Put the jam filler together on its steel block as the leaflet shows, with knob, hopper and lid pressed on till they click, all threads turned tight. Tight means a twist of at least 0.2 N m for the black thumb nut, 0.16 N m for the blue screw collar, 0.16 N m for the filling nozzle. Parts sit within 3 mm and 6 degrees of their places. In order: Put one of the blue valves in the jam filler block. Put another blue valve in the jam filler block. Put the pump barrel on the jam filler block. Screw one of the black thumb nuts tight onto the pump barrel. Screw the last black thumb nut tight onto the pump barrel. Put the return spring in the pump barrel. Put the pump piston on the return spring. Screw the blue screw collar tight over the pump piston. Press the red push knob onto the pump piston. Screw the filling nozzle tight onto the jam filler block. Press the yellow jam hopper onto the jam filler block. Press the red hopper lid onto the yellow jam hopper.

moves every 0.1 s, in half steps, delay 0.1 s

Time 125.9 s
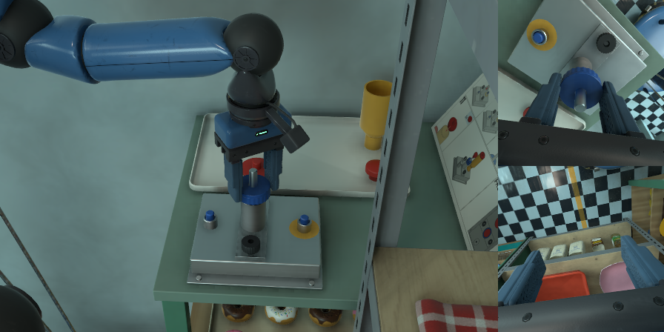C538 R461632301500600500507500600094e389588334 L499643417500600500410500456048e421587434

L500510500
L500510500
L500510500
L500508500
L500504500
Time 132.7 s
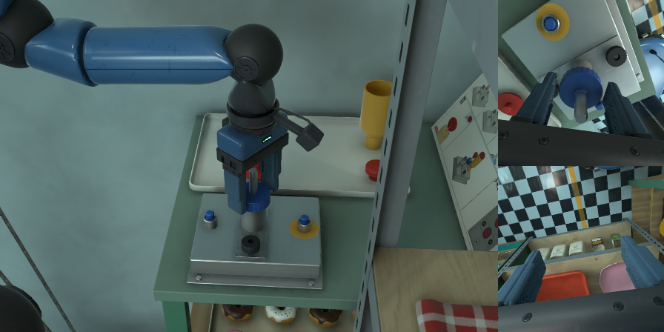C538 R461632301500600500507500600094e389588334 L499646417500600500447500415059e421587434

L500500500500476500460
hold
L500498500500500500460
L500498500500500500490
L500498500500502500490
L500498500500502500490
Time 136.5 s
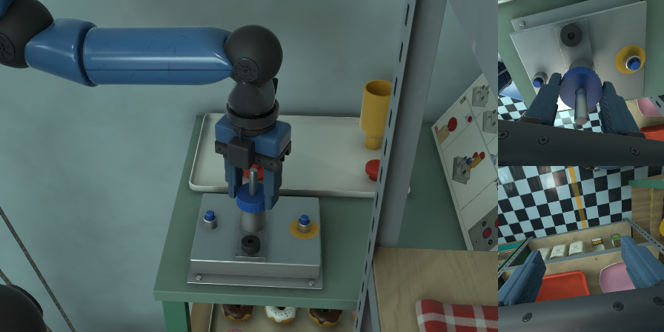C538 R461632302500600500507500600094e389588334 L499647418500600500578500437048e421587434

L500496498500618500500
L500496498500608500511
L498496498500566500500
L498496500500524500500
hold
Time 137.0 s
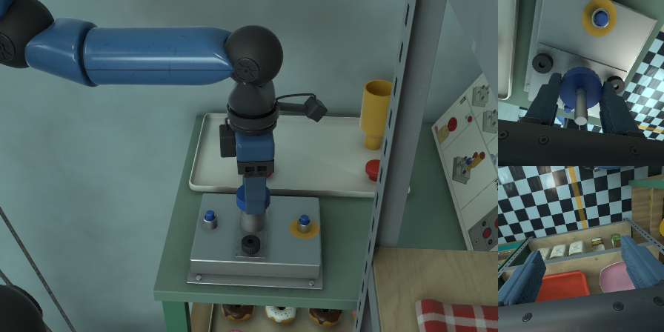C538 R461632302500600500507500600094e389588334 L499647418500600500504500400048e421587434

hold
L498500500
hold
hold
hold
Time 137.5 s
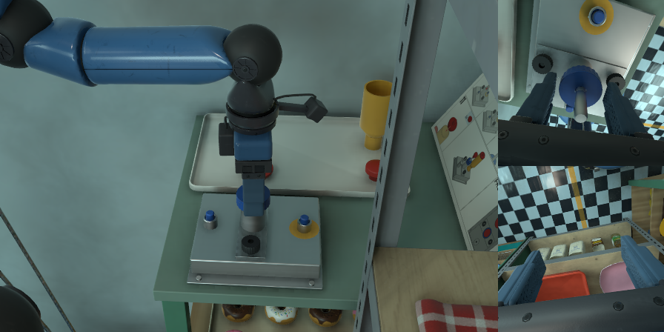C538 R460632301500600500507500600094e389588334 L499647417500600500503500400059e421587434

hold
hold
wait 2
L500502500500450500500
L500502500500400500500
L500500500500384500500
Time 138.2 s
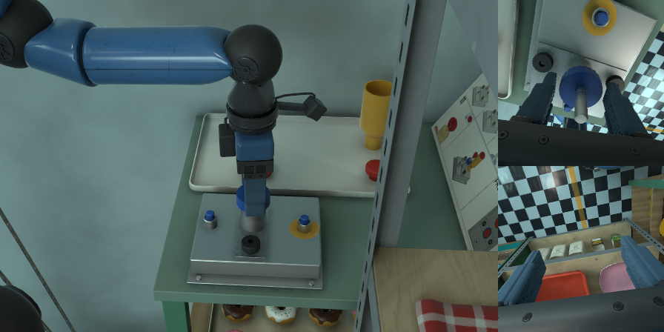C538 R460632301500600500507500600094e389588334 L499647418500600500529500404059e421587434

L500498500500384500500
L498500500500384500500
L498500500500384500500
L500500500500382500500
L500498500500382500500
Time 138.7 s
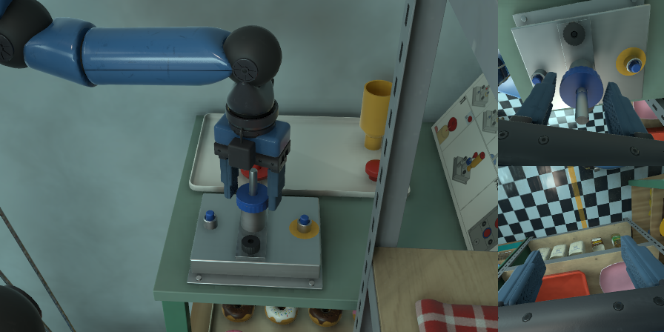C538 R460632301500600500507500600094e389588334 L499647418500600500596500472059e421587434

L500498500500382500500
L500500500500382500500
L500500500500384500500
L500500500500384500500
L500500500500382500500
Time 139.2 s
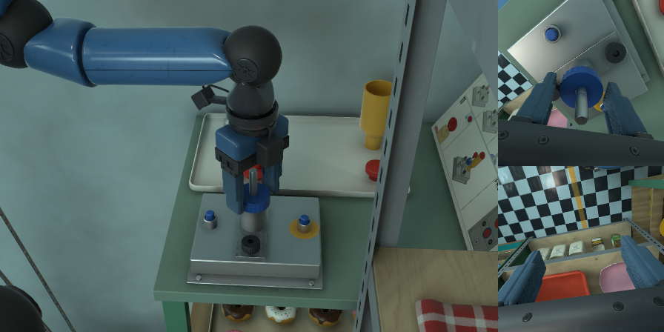C538 R461632301500600500507500600094e389588334 L499647418500600500559500581059e421587434

L500500500498382500500
L500498500498384500500
L500498500500384500500
L500500500500382500500
L500500500500382500500
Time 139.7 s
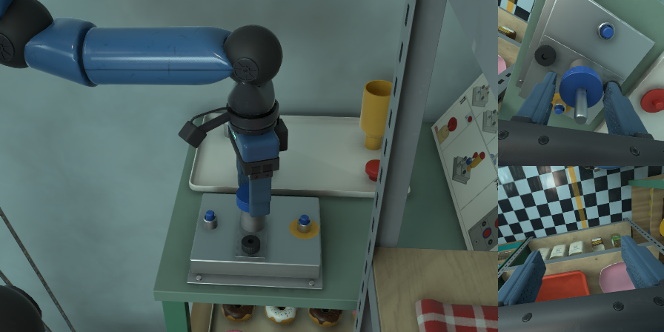C538 R460632301500600500507500600094e389588334 L499647417500600500453500588059e421587434

L500500500500384500500
L500500500500384500500
L498500500500382500500
L498498500500382500500
L500498500500382498500
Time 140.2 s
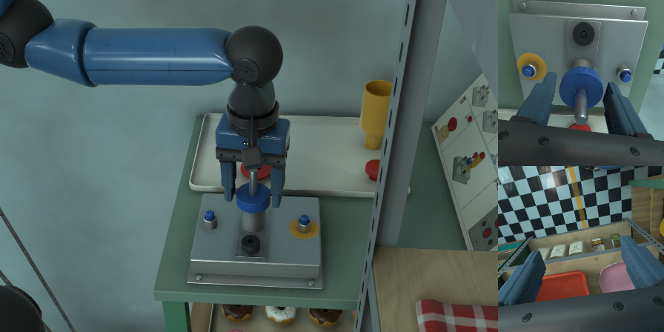C538 R461632301500600500507500600094e389588334 L499647418500600500400500496059e421587434

L500500500500382498500
L500500500500384500500
L500500500500392500460
L500500500500432500460
L500500500500476500460
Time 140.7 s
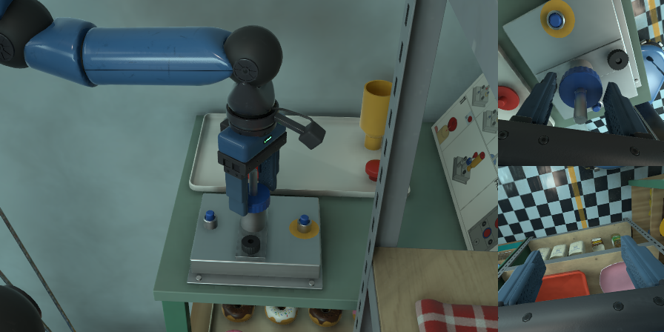C538 R460632301500600500507500600094e389588334 L499647418500600500453500412059e421587434

L500498500500496500460
L500498500500500500490
L500498500500502500490
L500498500500502500490
hold
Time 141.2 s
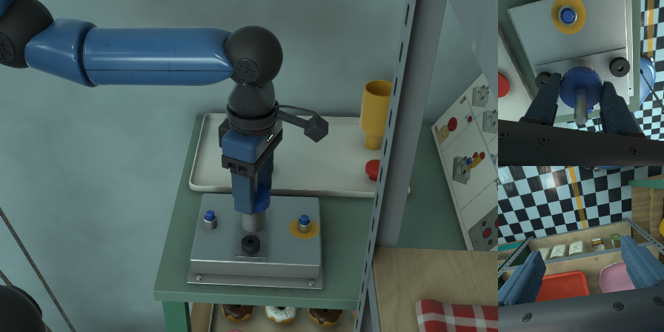C538 R461632301500600500507500600094e389588334 L499647418500600500456500410049e421587434

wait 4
L500498500500548500500
L500498498500598500500
L500498498500616500500
L500498500500618500500
L500498500500618500500
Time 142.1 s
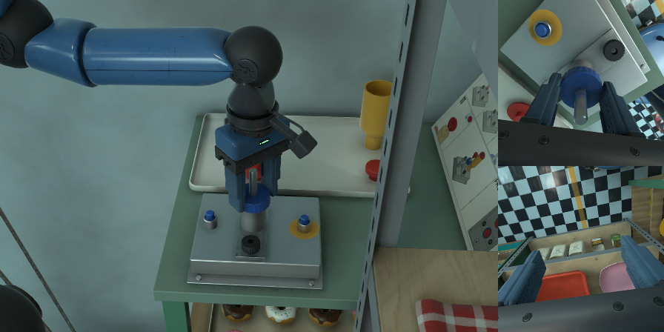C538 R461632302500600500507500600094e389588334 L499647418500600500409500459049e421587434

L500498500500616500500
L500498500500618500500
L500498500500618500500
L500498500500616500500
L500498500500616500500
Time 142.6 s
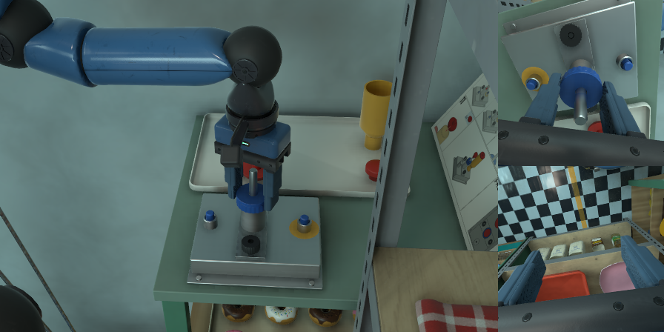C538 R461632302500600500507500600094e389588334 L499647418500600500423500564049e421587434

L500498498500618500500
L500498498500618500500
L500498498500618500500
L500498500500618500500
L500498500500618500500
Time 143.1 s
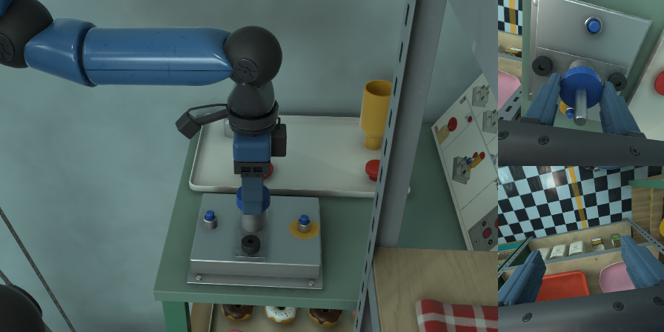C538 R461632302500600500507500600094e389588334 L499647418500600500524500597049e421587434

L500498498502616500500
L500498498500618500500
L500498498500618498500
L500498498500618498500
L500498498500618500500
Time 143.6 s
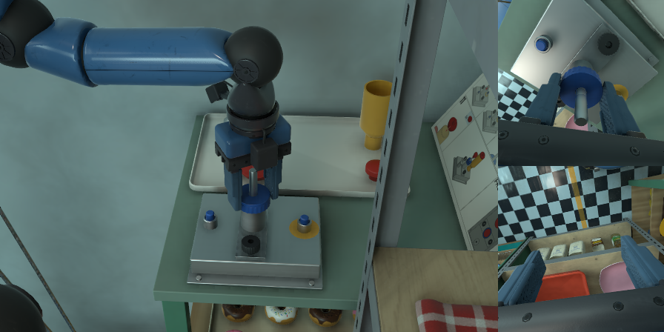C538 R461632302500600500507500600094e389588334 L499647418500600500598500522049e421587434

L500498498500618500500
L500498498500618498500
L500498498500616500500
L500498498500616500500
L500498498500618500500
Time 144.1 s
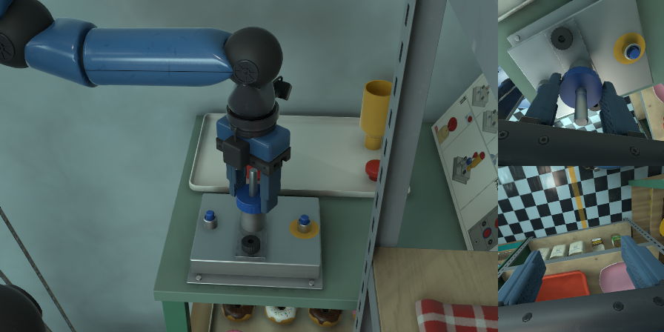C538 R461632302500600500507500600094e389588334 L499647418500600500563500422049e421587434

L500498498500610500510
L500498498500568500500
L500498498500524500500
hold
hold
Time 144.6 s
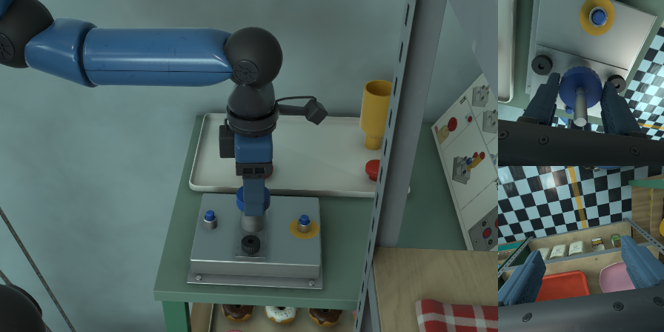C538 R460632302500600500507500600094e389588334 L499647417500600500503500400059e421587434

L498500502
L498500502
hold
hold
L500500500500456500500
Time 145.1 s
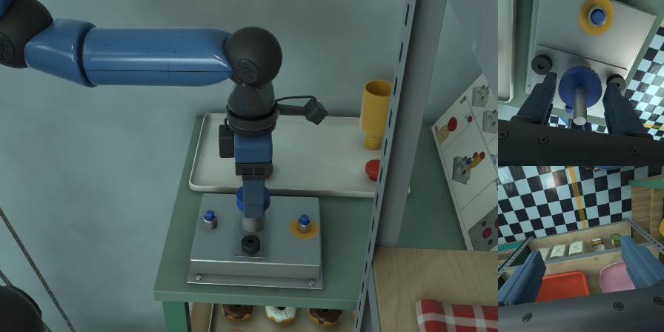C538 R460632301500600500507500600094e389588334 L499647417500600500503500400059e421587434

L500500500500412500500
L500500500500396500500
L500500500500396500500
L500500500500396500500
L500498500500396500500
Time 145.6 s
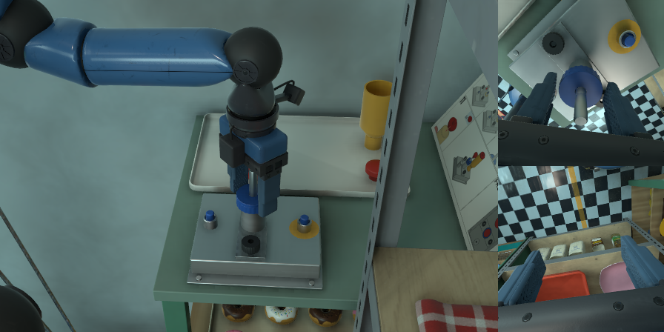C538 R461632301500600500507500600094e389588334 L499647417500600500576500434059e421587434

L500498500500396500500
L500500500500396500500
L500500500500396500500
L500500500500396500500
L500500500500396500500
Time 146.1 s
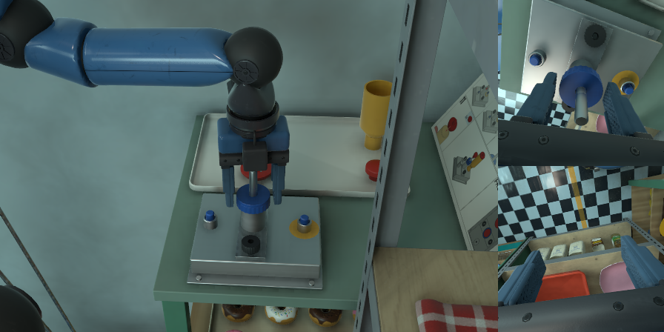C538 R460632301500600500507500600094e389588334 L499647417500600500596500527059e421587434

L498500500500396500500
L498498500500396500500
L500498500500404500460
L500500500500440500460
L500500500500478500460
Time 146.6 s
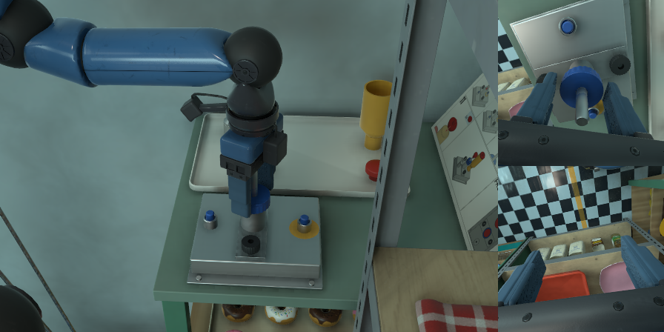C538 R460632301500600500507500600094e389588334 L499647417500600500536500593059e421587434

L500500500500496500460
L500500500500502500490
L500500500500502500490
L500500500500500500490
hold
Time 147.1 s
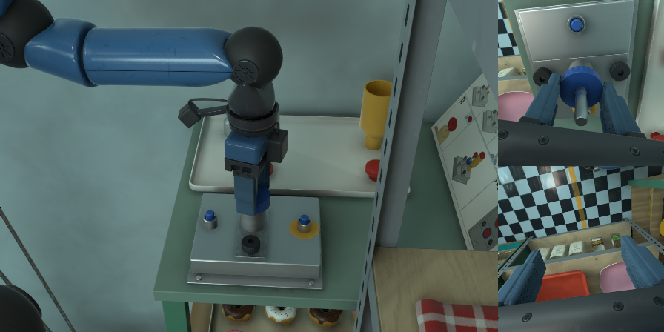C538 R460632301500600500507500600094e389588334 L499647418500600500532500595049e421587434

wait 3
L500500498500548500500
L500500498500596500500
L500500498498610500500
L500500498500612500500
L500500498500612500500
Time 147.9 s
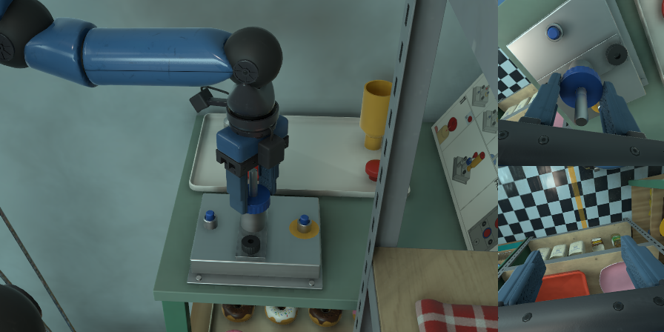C538 R460632302500600500507500600094e389588334 L499647418500600500584500554049e421587434

L500500498500612500500
L500500500500612500500
L500500500500612500500
L500500498500612500500
L500500498500608500500
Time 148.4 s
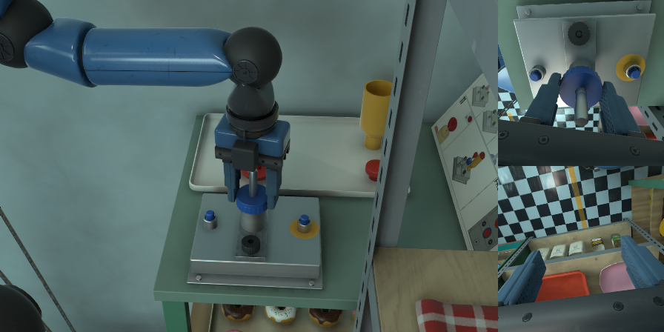C538 R460632301500600500507500600094e389588334 L499647418500600500588500453049e421587434

L500500498500586500500
L500500498500562500500
L500500500500536500500
hold
L500500500500504500500
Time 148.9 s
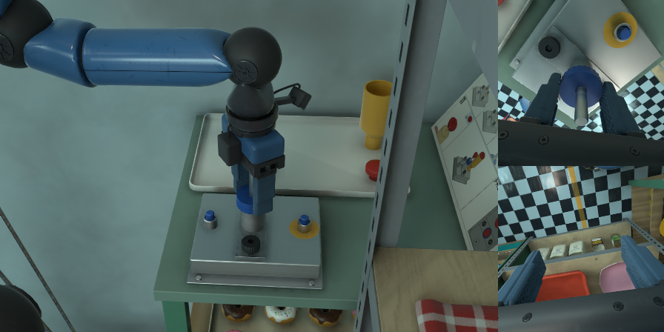C538 R460632301500600500507500600094e389588334 L499648418500600500547500412049e421587434

hold
L500500498500502500514
hold
hold
hold
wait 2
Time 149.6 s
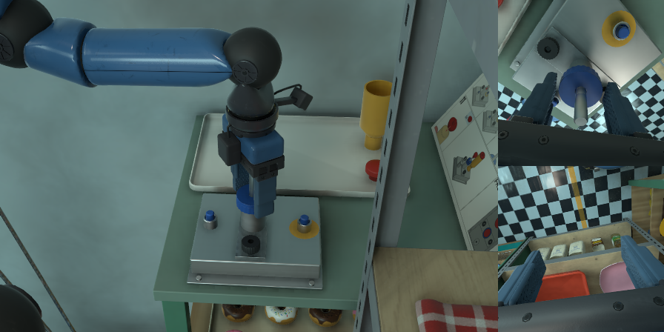C538 R460632301500600500507500600094e389588334 L499648417500600500547500412062e421587434

L500496502
L500480502
L500464502500496500494
L508466508498482502500
L518476518496462506500
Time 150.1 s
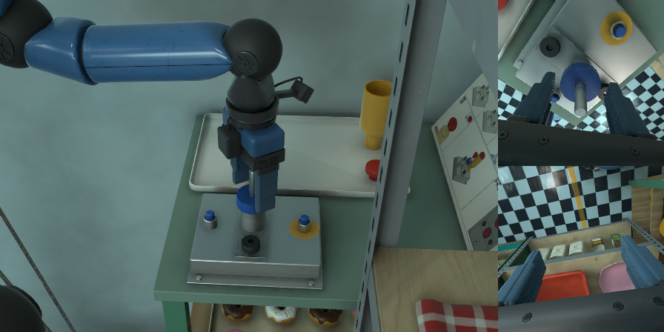C538 R460632302500600500507500600094e389588334 L499643418500600500549500413062e422587434

L532490528492438508500
L542502538490418510500
L548506541488406510500
L552506543486402506500
L552504543484400502500
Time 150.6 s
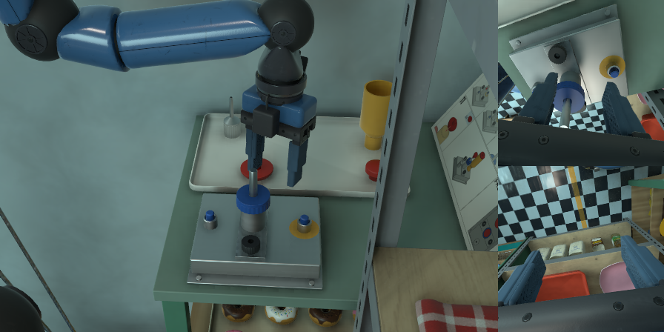C538 R461632301500600500507500600094e389588334 L510642427496599488594500466056e433584437

L554504543484400500500
L556504545484400498500
L558504545484400494500
L559504547486400490500
L559506551488400488500
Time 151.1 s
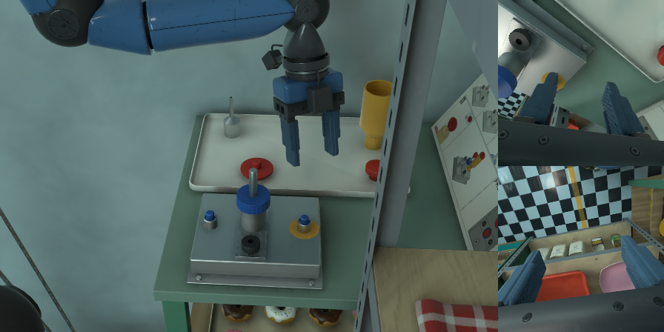C538 R460632301500600500507500600094e389588334 L525643439516596477582500557056e437583442

L559508553490398486500
L563514553494400484500
L565532549498412486500
L564548543500426488500
L548548527500456490500
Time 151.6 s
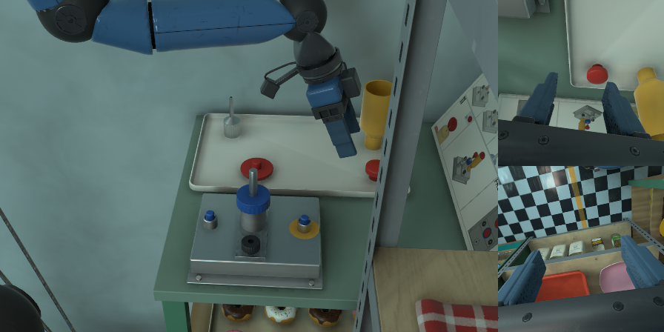C538 R460632301500600500507500600094e389588334 L542649454540591497507500600056e443580443

L528538510502482494500
L510520502
L502504498
L498500498500500500500
hold
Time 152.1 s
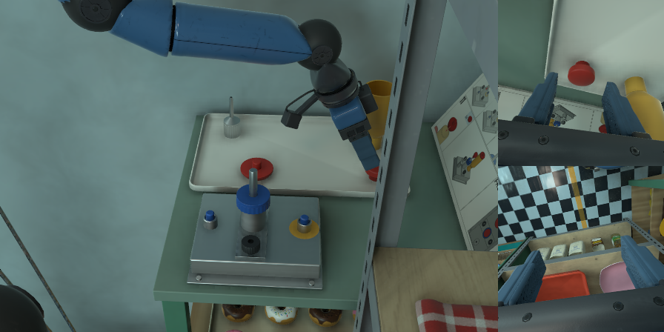C538 R461632302500600500507500600094e389588334 L548656456544590504492500600056e447578443

L500502500
L506512502
L510524502
L514530502
L516534502
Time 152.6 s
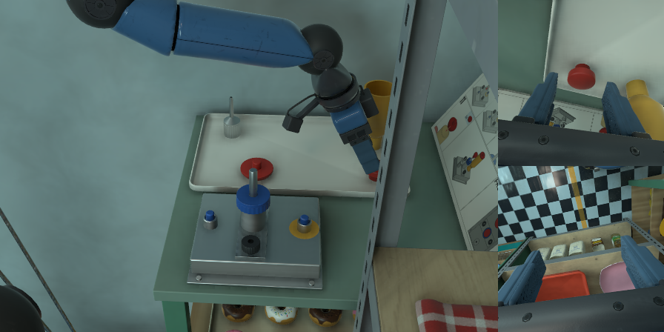C538 R461632301500600500507500600094e389588334 L550659456543590503492500600056e452576444

L516530502
L512524500
L506512500
hold
hold
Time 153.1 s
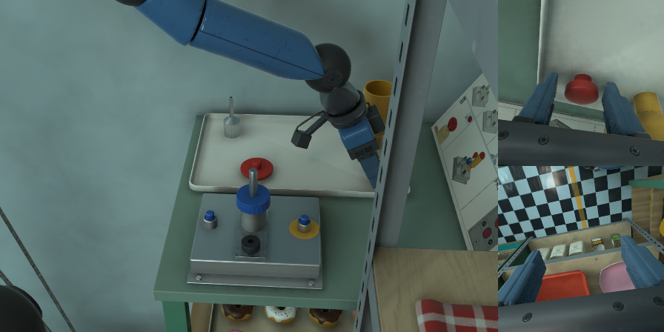C538 R461632301500600500507500600094e389588334 L553666456543590503492500600056e460570445

L498498500500500500460
L500498500500500500460
L500500500500500500460
hold
hold
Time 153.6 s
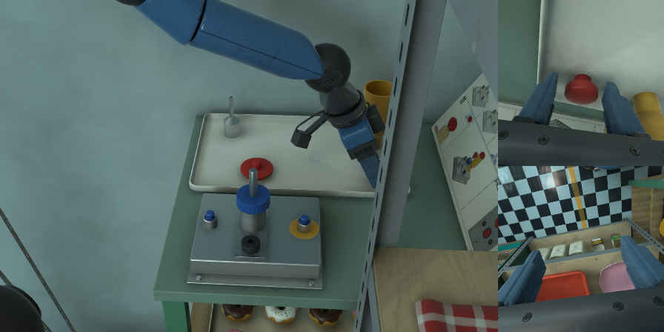C538 R461632301500600500507500600094e389588334 L553666457544590503492500600056e460570445

hold
hold
hold
L500498500500500500460
L500500500500500500490
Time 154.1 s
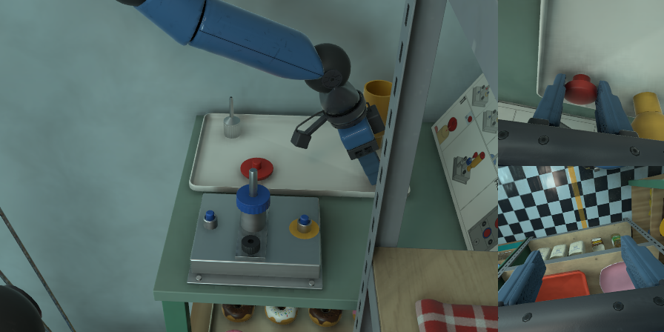C538 R461632301500600500507500600094e389588334 L553666457544590503492500600038e460570445

L500500500500500500490
L500498500500500500490
hold
L500500500
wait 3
L500480500
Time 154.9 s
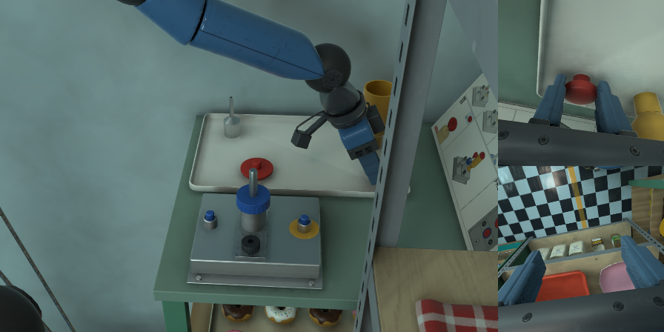C538 R461632301500600500507500600094e389588334 L553666457543590503492500600038e460570445

L496460498
L478454484500498500500
L458454468500494500500
L436452455500490500500
L423448445500488500500
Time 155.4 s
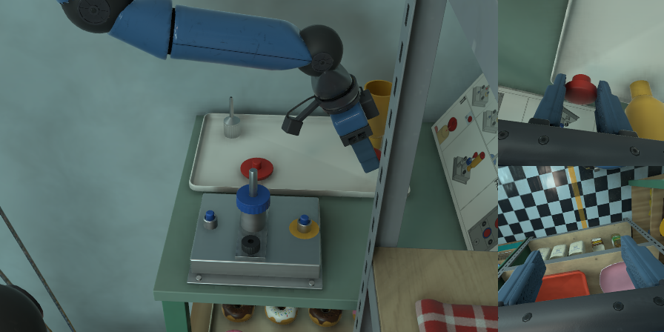C538 R461632302500600500507500600094e389588334 L544654451543590505488500599038e442581441

L413446437500486500500
L407444433500484500500
L405442431500484502500
L407440431500484502500
L407442431500486500500
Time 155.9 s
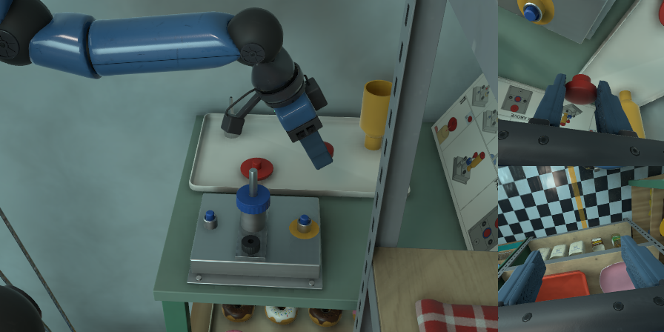C538 R460632301500600500507500600094e389588334 L520637432542590512474500596038e416588436

L407444433500486500500
L419452441498486502500
L435462453498490502500
L456486468500494502500
L476510482500496500500
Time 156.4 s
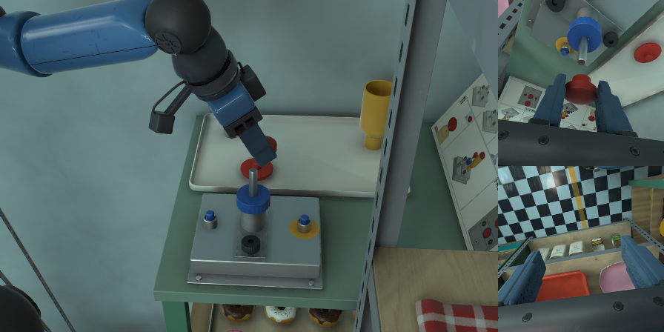C538 R460632301500600500507500600094e389588334 L500626418541590516464500593038e404589438

L490516492
hold
hold
hold
L500500500
L500504500
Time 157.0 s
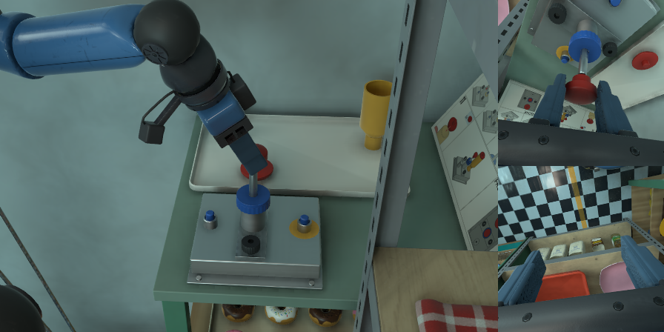C538 R460632301500600500507500600094e389588334 L499628417541590516463500593038e402589439

L500508500
L500510500
L500512500
L500512500
L500510500
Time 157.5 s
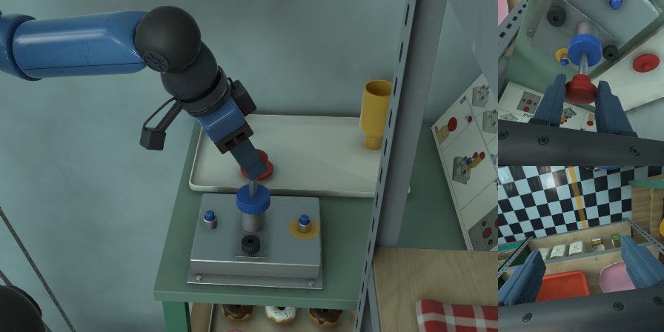C538 R461632301500600500507500600094e389588334 L499631417541590516463500593038e402589439

L500510500
L500510500
L498506500
L498502500
hold
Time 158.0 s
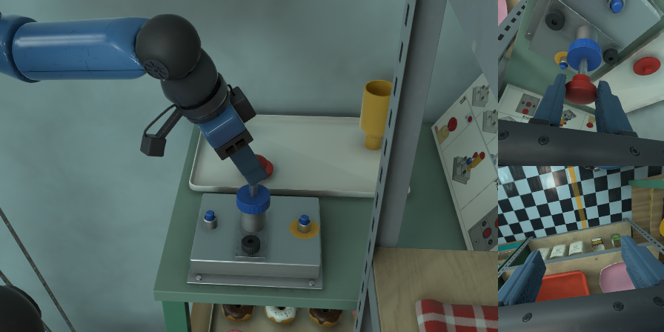C538 R460632301500600500507500600094e389588334 L499633417541590516463500593038e402589439

L500502500500500502500
hold
hold
L500508500
L500514500
L498520500
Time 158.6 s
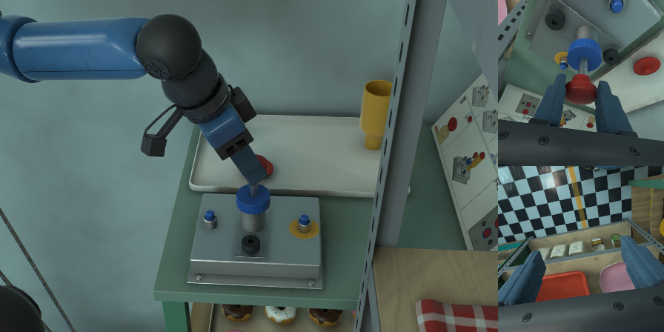C538 R460632301500600500507500600094e389588334 L499633417541590516463500593038e402589439

L498524500
L500524500
L502522502
L500516502
L500506502
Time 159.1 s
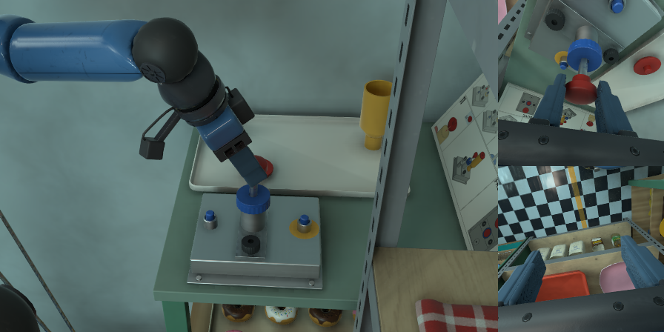C538 R460632301500600500507500600094e389588334 L499633417542589517463500593038e402589439

L500498500
L500490500
L500488500
hold
hold
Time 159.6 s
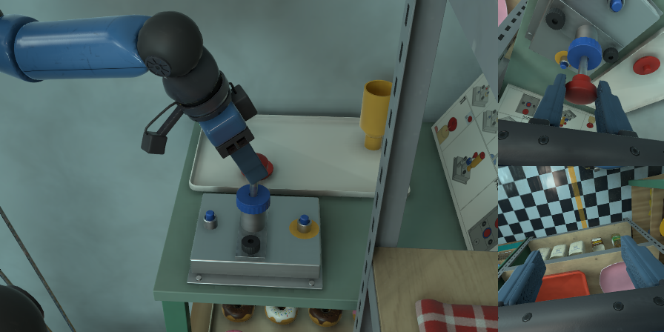C538 R461632301500600500507500600094e389588334 L499632417540590516463500593038e402589439

L500502500
L500506500500500500514
L500506500
hold
hold
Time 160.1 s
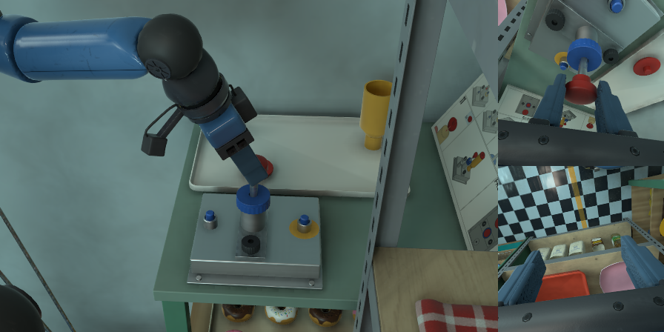C538 R460632301500600500507500600094e389588334 L499633417540590516463500593050e402589439

L498498500
L492482498
L488462496500498500500
L480442500500496502500
L474430512498492504472
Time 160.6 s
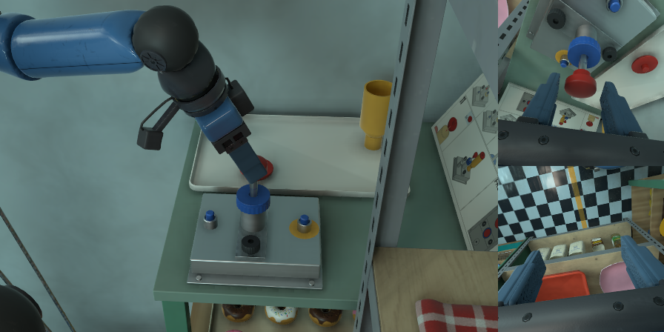C538 R461632301500600500507500600094e389588334 L497627417540590516462500593052e402589439

L476448540496482506500
L481480570494470510500
L485512598492460516500
L489530614490456518500
L491540620488452516500
